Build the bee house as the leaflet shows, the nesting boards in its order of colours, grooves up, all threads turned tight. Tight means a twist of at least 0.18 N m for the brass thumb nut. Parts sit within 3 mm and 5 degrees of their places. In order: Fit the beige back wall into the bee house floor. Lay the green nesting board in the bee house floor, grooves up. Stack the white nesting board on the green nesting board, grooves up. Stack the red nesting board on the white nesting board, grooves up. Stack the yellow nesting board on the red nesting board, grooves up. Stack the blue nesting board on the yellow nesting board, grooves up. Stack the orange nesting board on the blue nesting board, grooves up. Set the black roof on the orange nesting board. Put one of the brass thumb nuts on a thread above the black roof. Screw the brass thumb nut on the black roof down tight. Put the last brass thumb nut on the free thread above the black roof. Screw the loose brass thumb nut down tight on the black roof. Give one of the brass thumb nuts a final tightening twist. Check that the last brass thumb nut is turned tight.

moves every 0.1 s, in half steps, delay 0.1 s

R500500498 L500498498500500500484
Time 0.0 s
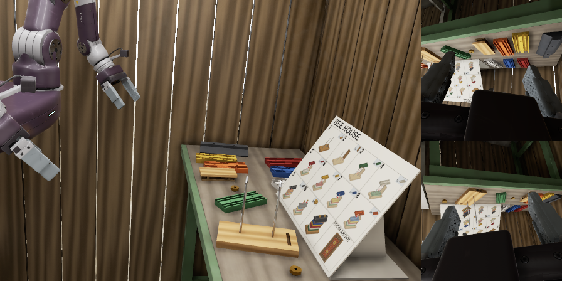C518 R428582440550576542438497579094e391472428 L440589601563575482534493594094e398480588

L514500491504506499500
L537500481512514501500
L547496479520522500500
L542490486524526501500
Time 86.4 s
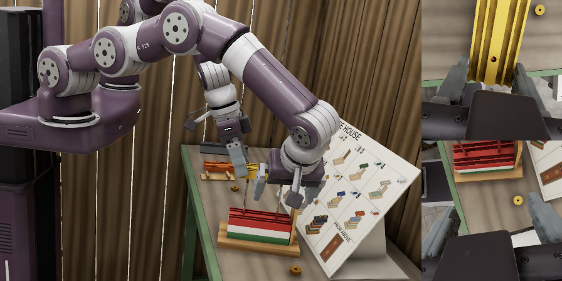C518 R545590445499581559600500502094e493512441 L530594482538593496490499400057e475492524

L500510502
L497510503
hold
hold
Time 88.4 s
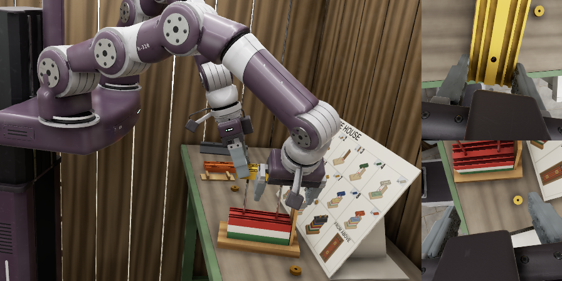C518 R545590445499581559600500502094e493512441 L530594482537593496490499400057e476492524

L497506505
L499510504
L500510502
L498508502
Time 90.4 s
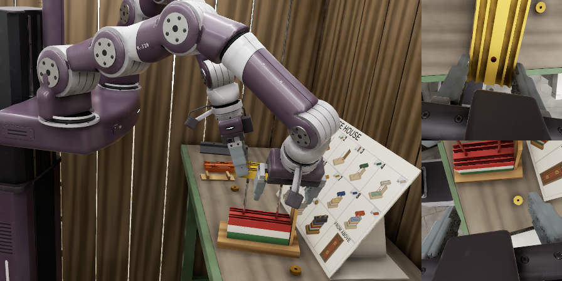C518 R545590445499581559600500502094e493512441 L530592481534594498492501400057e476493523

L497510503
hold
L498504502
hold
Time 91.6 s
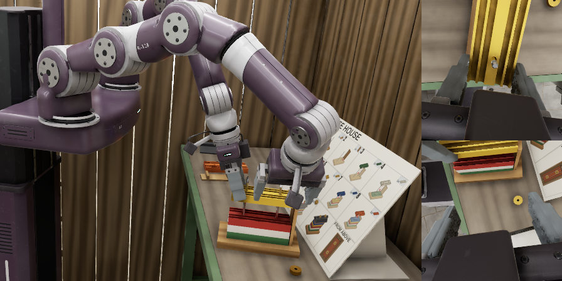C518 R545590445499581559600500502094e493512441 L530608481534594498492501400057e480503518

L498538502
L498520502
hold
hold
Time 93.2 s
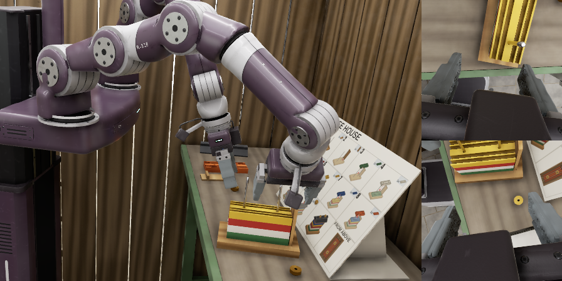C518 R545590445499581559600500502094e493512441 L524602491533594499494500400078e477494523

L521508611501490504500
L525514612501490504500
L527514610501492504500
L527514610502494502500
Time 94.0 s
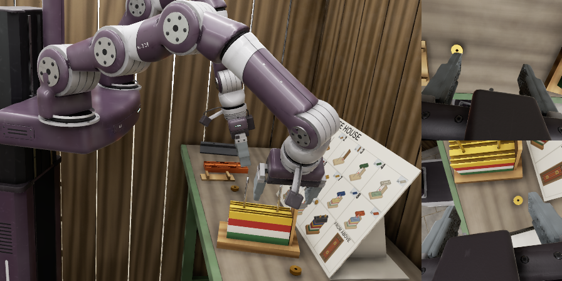C518 R545590445499581559600500502094e493512441 L536607538529596501505499400078e489489548

L536508608503496497500
L539504606501498494500
L540504607502498492500
L542504607502500490500
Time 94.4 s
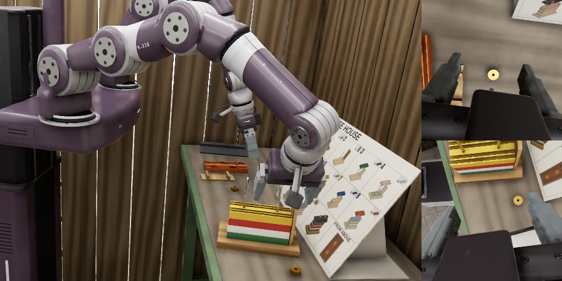C518 R545590445499581559600500502094e493512441 L543609558531595502507500400078e494492562

L545506606503500488500
L547508604503500488500
L551518597503500486500
L555532585501502486500
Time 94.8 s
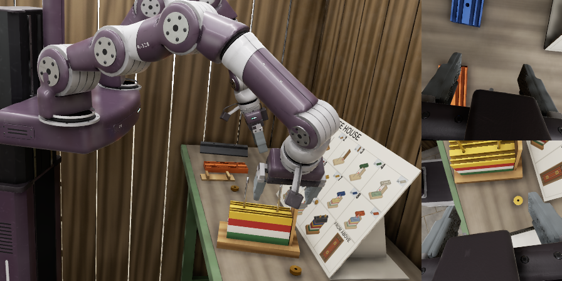C518 R545590445499581559600500502094e493512441 L553611580538593502506500400078e497497576

L551550558502500490500
L545562530
L530550511
L518530502500500498500
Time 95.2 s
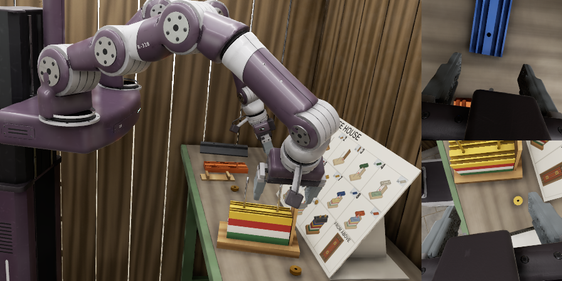C518 R545590445499581559600500502094e493512441 L564624593543590502506500400078e503510584

L508512500
hold
L498498502
hold
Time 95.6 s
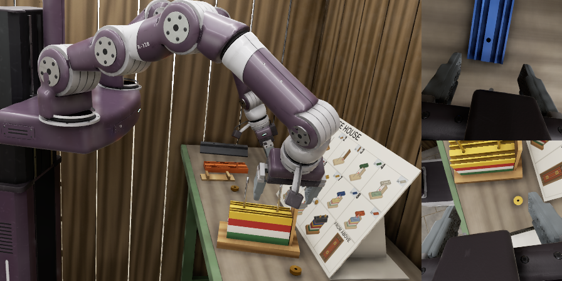C518 R545590445499581559600500502094e493512441 L566626593543590502506500400078e505515585

L502502502
L512522509
L525542516500500498500
L524546513
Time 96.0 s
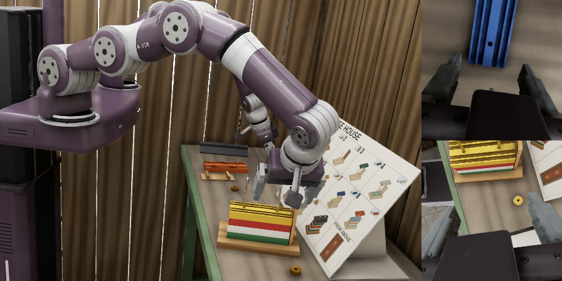C518 R545590445499581559600500502094e493512441 L568630595544590502506500400078e506517585

L517536506
L510518502
L502504498
hold
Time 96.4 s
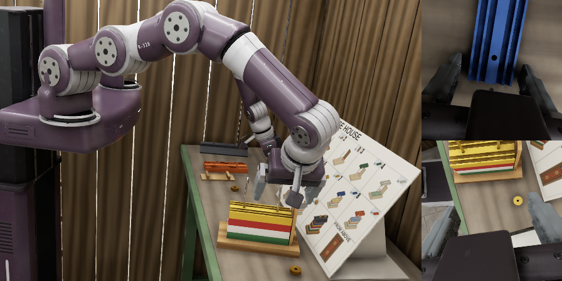C518 R545590445499581559600500502094e493512441 L572637596544590503506500400078e510525587

hold
hold
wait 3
L496498499
hold
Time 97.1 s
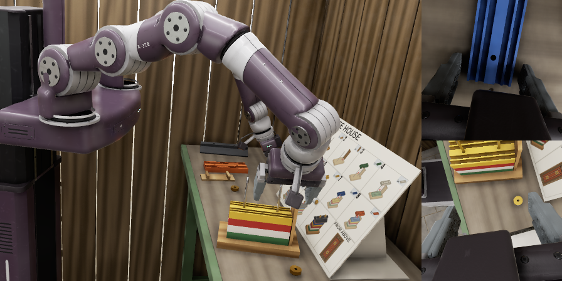C518 R545590445499581559600500502094e493512441 L572637596544590503506500400078e510526586

hold
hold
L498498500500500500460
L498498500500500500460
L496500499500500500460
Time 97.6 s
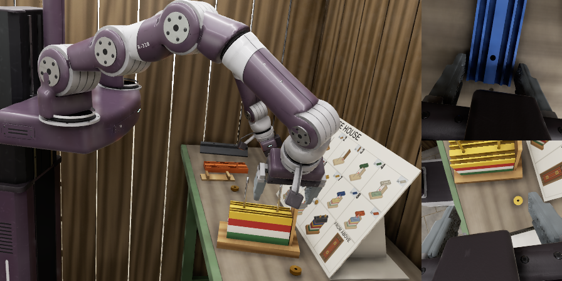C518 R545590445499581559600500502094e493512441 L572636596544590503506500400058e510526586

L496500501500500500490
L494476501500500500490
L492432500502500500490
L484400499506498501500
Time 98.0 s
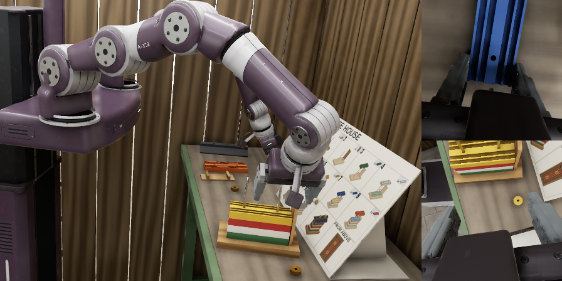C518 R545590445499581559600501502094e493512441 L572633596544590503506500400057e509524586

L468394495511494504500
L457398491515492505500
L452402488517492506500
L450404483518494504500
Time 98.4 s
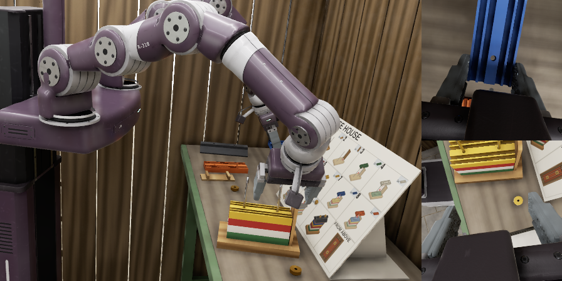C518 R545590445499581559600500502094e493512441 L566610595542590513510510401057e504503582

L447408478516494503500
L447410470514494501500
L449414460512496501500
L449420450509498498500
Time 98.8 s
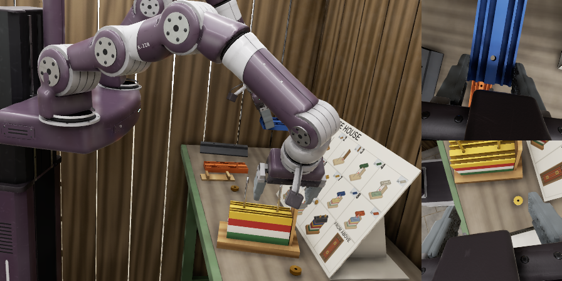C518 R545590445499581559600501502094e493512441 L556590589540588525514521403057e491485574

L451428440505500495500
L454438429503502495500
L457450415499506496500
L461466406493508496500e457474470
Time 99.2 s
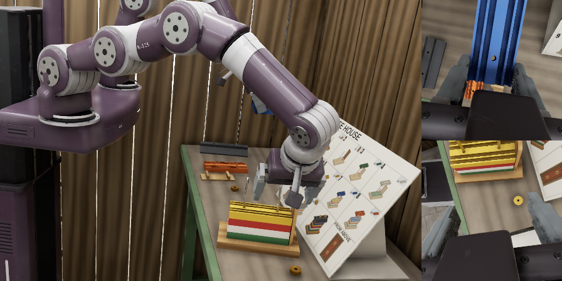C518 R545590445499581559600500502094e493512441 L546575574544585528514525404057e476474566

L466480401489510496500e469482473
Re502504500 L469492395488512497500e480490469
L472504392487514501500
L476510391485512501500
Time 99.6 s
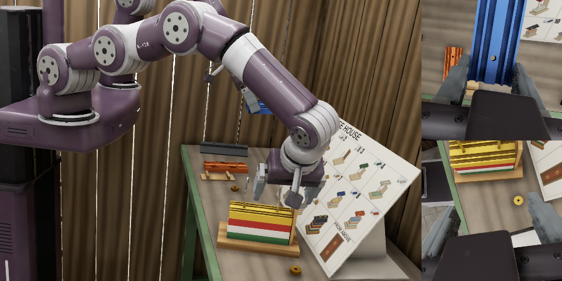C518 R545590445499581559600500502094e493512441 L539571552548586519507518402057e468470559

L478514393485512503500
L478520393487512503500
L482524394487510503500
L484526394489510504500
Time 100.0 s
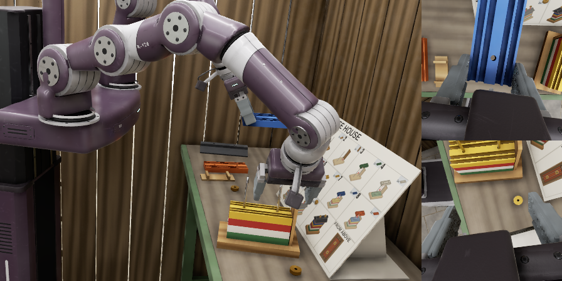C518 R545590445499581559600500502094e493512441 L535574531547588509500510401057e469472551

L484526394489510504500
L484526394489508504500
L484526394491506504500
L487522399493506503500
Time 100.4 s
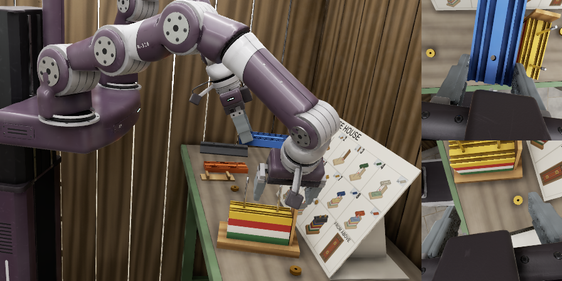C518 R545590445499581559600500502094e493512441 L532581505544590500494503400057e471478540

L489518408
L490514422
L491510439
L491506455
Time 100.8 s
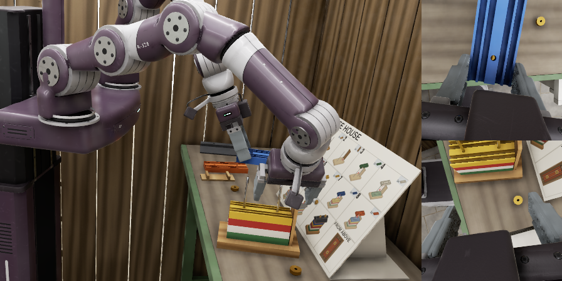C518 R545590445499581559600500502094e493512441 L530586486543590497492501400057e473485528

L494502472
L497500487
hold
L498498502
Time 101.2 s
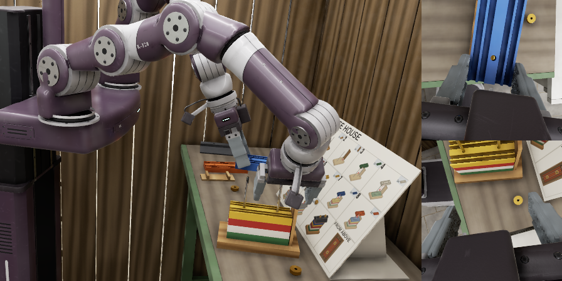C518 R545590445499581559600500502094e493512441 L530587480544590497492500400057e472489524

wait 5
L499496504
hold
L497498503
hold
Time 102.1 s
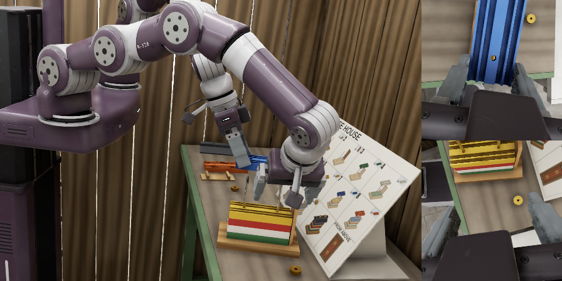C518 R545590445499581559600500502094e493512441 L530587480544590497491500400057e472489524

L497500503
L497516505500500498500
L496532507501500496500
L497530503
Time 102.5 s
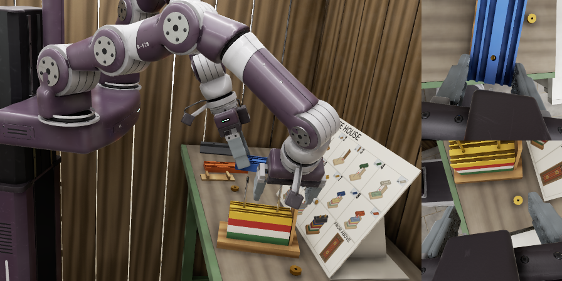C518 R545590445499581559600500502094e493512441 L530587480544590497491500400057e473489524

L497522503
L497516503
L497512503
L497506503
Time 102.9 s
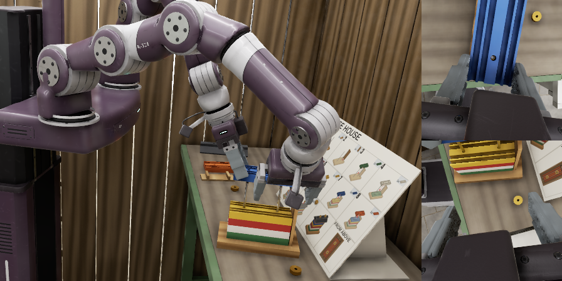C518 R545590445499581559600500502094e493512441 L530594481545589497491501400057e474493522

hold
hold
L498530502
L498562502
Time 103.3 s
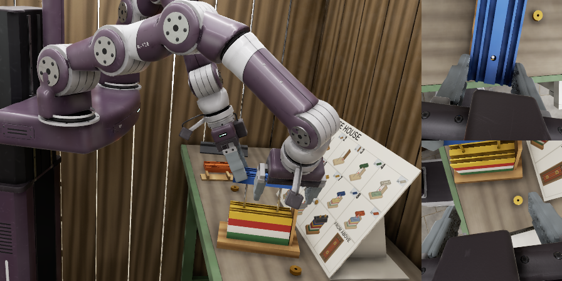C518 R545590445499581559600500502094e493512441 L529595481545589497491501400057e474493521

L500574500
L500570502
L497550503
L495526503
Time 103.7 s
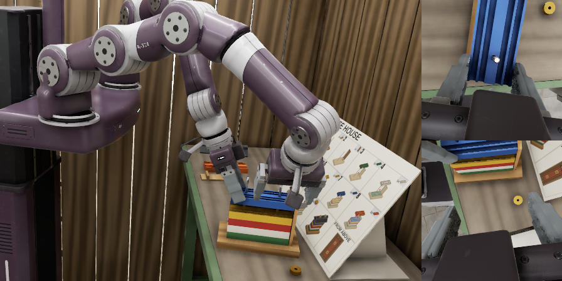C518 R545590445499581559600500502094e493512441 L530611481545589497491501400057e478504516

L498508502
L498502502
hold
hold
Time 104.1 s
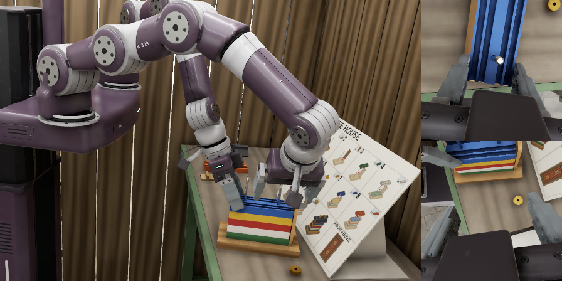C518 R545590445499581559600500502094e493512441 L530614481545589497491501400057e478506516

L497502503500500500521
hold
hold
hold
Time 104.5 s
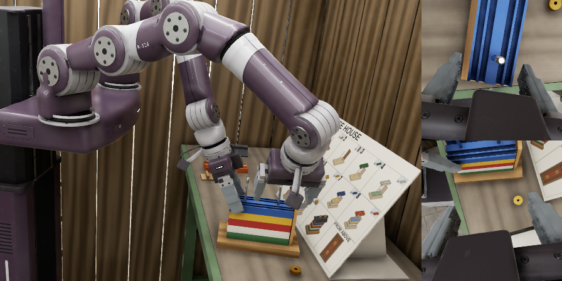C518 R545590445499581559600500502094e493512441 L529614481545589497491501400078e478506516

L487476503
L468438505
L460412516
L464408533498500502500
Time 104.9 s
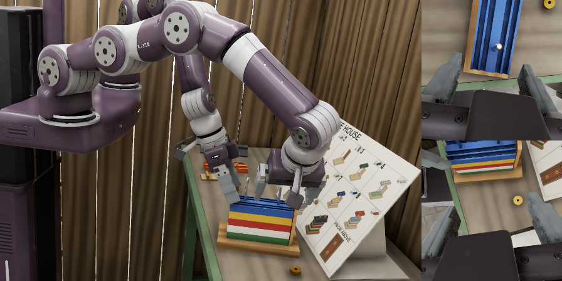C518 R545590445499581559600501502094e493512441 L527608481545589497491501400078e475501517

L474416554495502503500
L487428571491504506500
L496440583486504509500
L499452592486504509500
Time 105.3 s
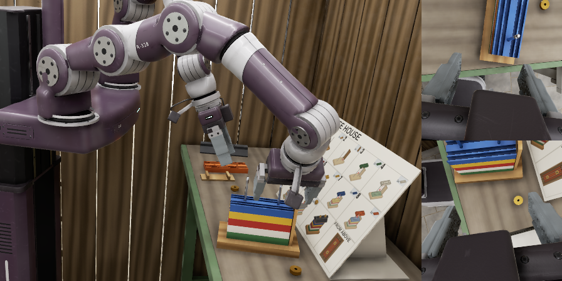C518 R545590445499581559600500502094e493512441 L521589493542590490489494401078e469484530

L498460596486504507500
L497466600485504505500
L497476602487502503500
L496482604490500500500
